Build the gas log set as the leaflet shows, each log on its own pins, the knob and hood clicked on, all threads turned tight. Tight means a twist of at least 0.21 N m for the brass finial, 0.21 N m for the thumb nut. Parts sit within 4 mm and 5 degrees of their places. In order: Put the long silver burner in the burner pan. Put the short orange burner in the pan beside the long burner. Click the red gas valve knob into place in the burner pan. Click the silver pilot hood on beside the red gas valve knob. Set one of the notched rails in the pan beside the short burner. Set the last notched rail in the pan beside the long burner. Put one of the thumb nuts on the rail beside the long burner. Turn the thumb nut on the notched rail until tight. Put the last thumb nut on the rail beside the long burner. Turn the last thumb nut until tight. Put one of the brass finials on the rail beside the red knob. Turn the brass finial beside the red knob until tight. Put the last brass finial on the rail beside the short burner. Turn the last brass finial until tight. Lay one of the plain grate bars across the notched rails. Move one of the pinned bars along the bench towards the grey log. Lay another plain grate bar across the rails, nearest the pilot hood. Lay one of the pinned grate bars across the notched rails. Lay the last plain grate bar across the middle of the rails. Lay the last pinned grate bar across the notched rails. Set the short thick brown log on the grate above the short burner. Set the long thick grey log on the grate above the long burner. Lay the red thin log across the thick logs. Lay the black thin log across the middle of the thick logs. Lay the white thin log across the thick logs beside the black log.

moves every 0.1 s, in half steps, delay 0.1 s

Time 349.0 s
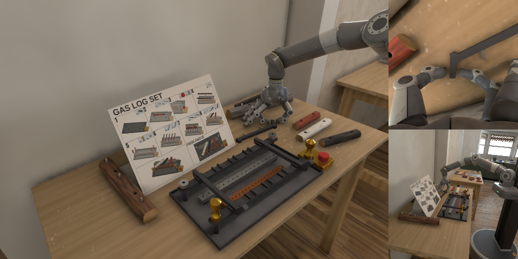C532 R578665507500599489400500501026t500474658i530624657m500524660r470624657e630556441

R499502498t500504500m500495500
hold
Rm500495500
R500502500t500503500m500495500
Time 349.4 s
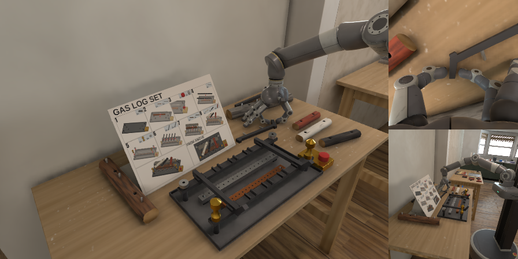C532 R578665507500599489400500501021t500476658i530624657m500520660r470624657e630556441

Rt500503500m500495500
Rt500503500m500495500
Rt500504500m500495500
Rt500504500m500501500
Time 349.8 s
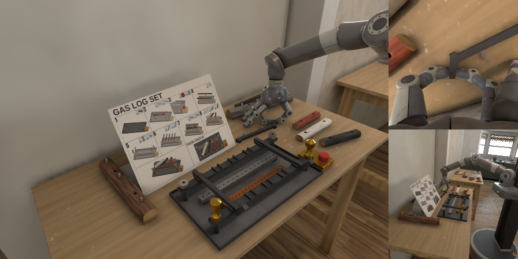C532 R578665507500599489400500501011t500481658i530624657m500515660r470625657e630556441

Rt500500499m500498499
Rt500502498i500495504m500494497r500495504
Rt500503497i500493506m500490495r500493506
R500500500t500504498i500493506r500493506
Rt500506498i500492506m500491496r500492506
Ri500492506
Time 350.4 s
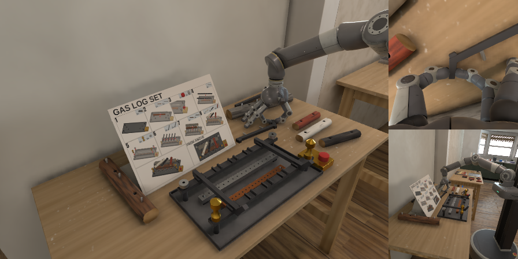C532 R578665507499599489400500501010t500480657i530618663m500513659r470622659e630556441

R500502500i500492506m500491496r500492506
R502502499i500492505r500492506
Ri500492505
Ri500492505r500492506
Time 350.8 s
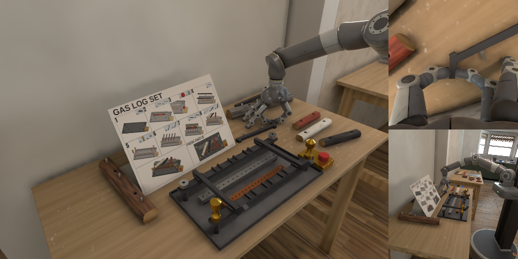C532 R578665507499599489400499501009t500481658i530612667m500513660r470620661e631556441

Ri500492505r500492506
R503504501500500496500
Ri500492505r500492506
hold
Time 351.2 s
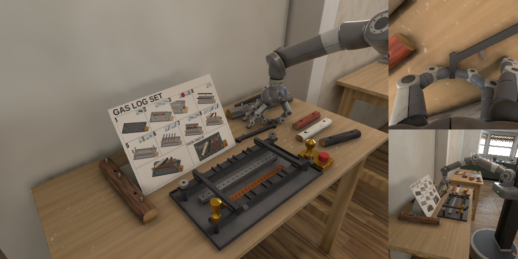C532 R578665507498599490400498501009t500481658i530608670m500513660r470617663e631555441

hold
R504500498498500501500i500493504r500492505
R504494500496498506500
R503490501496496510500i500495503m500490495r500492505
R497486499496494512500i500496502r500492505
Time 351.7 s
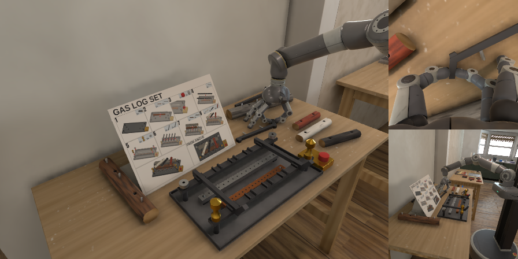C532 R578664507493599488400493500009t500481658i530602673m500513660r470610668e635556441

R497486499496494512500r500492505
R497486499495494513500r500492505
R500488500495492515500i500498501r500491504
R502488499497490514500i500498501r500492504
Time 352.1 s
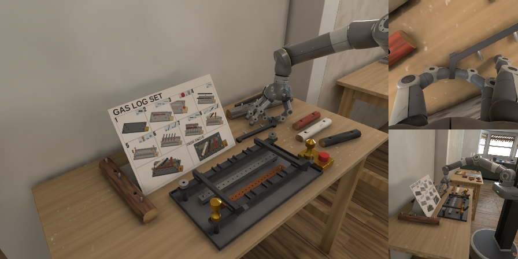C532 R577661507484597484402483495009t500481658i530599675m500513660r470601673e640557442

R501488497497490514500
R501488497496490512500
R501490497496490512500
R501490497496488512500
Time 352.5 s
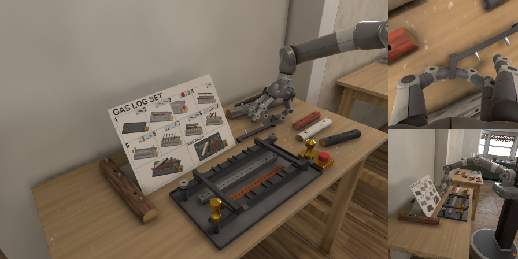C532 R577659507476595481404474489009t500481658i530597676m500513660r470595676e643558442

R501492497496488512500
R503494497498488512500
R504494494502488510500
R502494495505490511500
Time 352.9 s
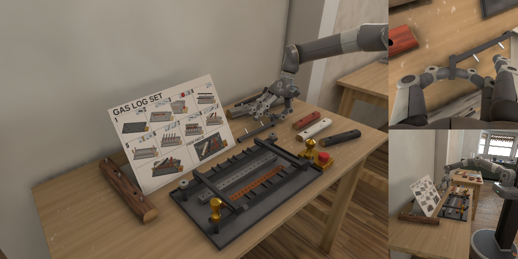C532 R578658506469592476409464480009t500481658i530597676m500513660r470594676e648560443

R502494495514492514500
R505496496522496517500
R506494493525498518500
R506496493525498518500
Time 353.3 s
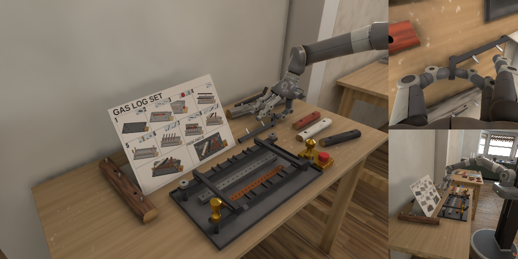C532 R578657505461591484414458471009t500481658i530597676m500513660r470594676e656557441

R504498494525498518500
R504498494525498518500e568500481
R503498492525498518500
R505500491525498518500
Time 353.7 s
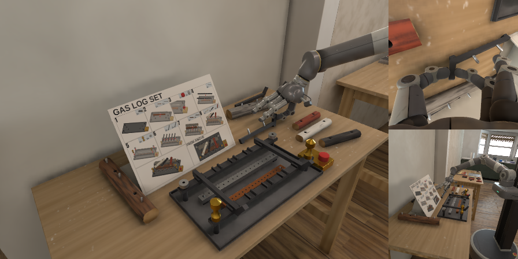C532 R579657504448585502421453460009t500481658i530597676m500513660r470594676e675554435

R506502493525498518500
R504502494525498518500
R506504493525498518500
R506502493522498517500
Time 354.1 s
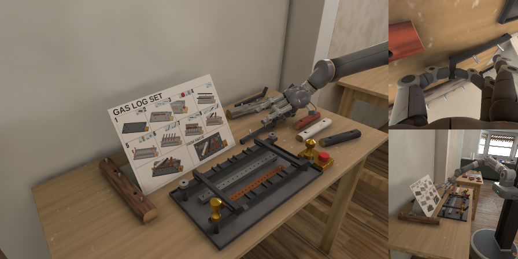C532 R579657503437576517428451450009t500481658i530597676m500513660r470594676e688559431

R506500493513498510500
R507500491
R508500488503500501500
R508500488
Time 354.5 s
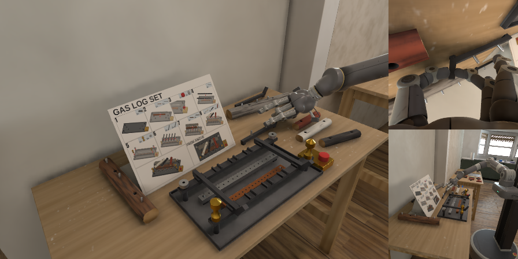C532 R580657501432570522432451445009t500481658i530597676m500513660r470594676e693562428

R508498488
R507498491
hold
hold
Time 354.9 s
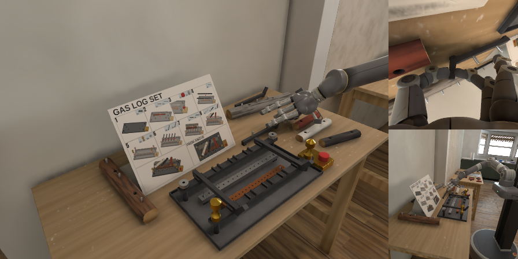C532 R582657499432570523432452445009t500481658i530597676m500513660r470594676e695561427

hold
R499498498498498501500t500503498m500495497
R500494500499496503500t500501500m500499500
Rt500498500m500501500
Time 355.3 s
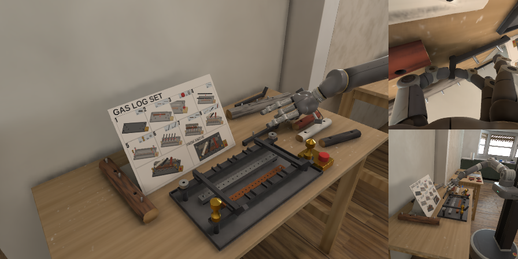C532 R582657499431569522433451445010t500480658i530597676m500513660r470594676e696563427

Rt500497500m500503500
Rt500496499m500504499
Rt500493499i500508496m500510499r500509496
Rt500489500i500516491m500512500r500517491
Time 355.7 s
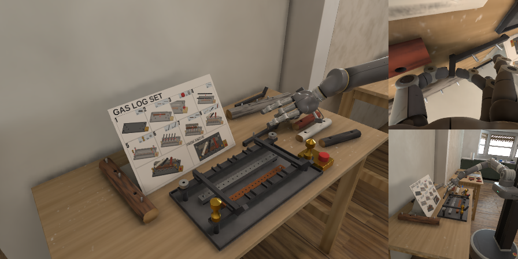C532 R582656499431569521434450444015t500477658i530597676m500516660r470594676e696563427

Rt500494500i500516490r500517490
Ri500512491r500516489
Ri500509493r500514489
R502498499i500511491r500512491
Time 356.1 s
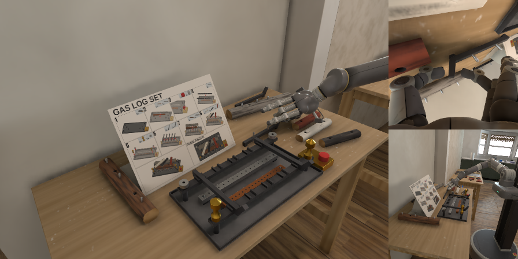C532 R582656499431569521434451444034t500470658i530614665m500527660r470614665e696563427

R506490498
R507482497i500506495r500504497
R509478496
R511476495
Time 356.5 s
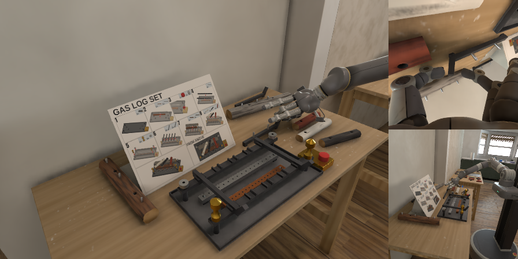C532 R583654499431569521434451444035t500470658i530624657m500528660r470625657e697561425

R511468495
R509462496
R506452498
R502446499
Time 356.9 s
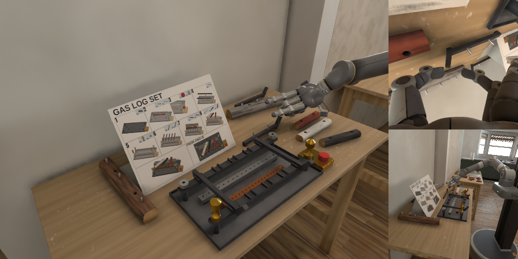C532 R586648498431569521434451444035t500470658i530625657m500528660r470625657e699557423

R499456498
R500468500
R500484500498500501500
hold
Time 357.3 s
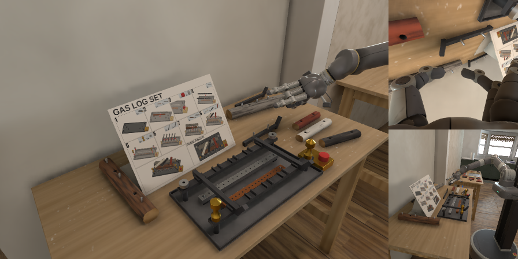C532 R586638498431569521434451444035t500470658i530625657m500528660r470625657e699551420

hold
R495502498493506499500
R489502494484514494500
R480504489476524488500
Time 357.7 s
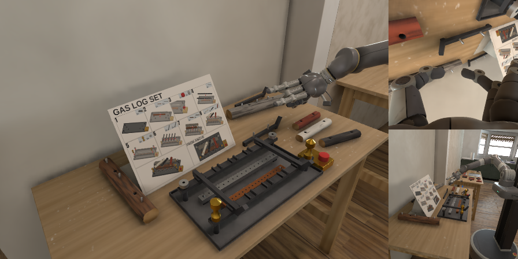C532 R585638498432571520431449449035t500470658i530625657m500528660r470625657e696547421

R472506484468534485500
R464510480460544482500
R460512477456552477500
R460510477460556476500
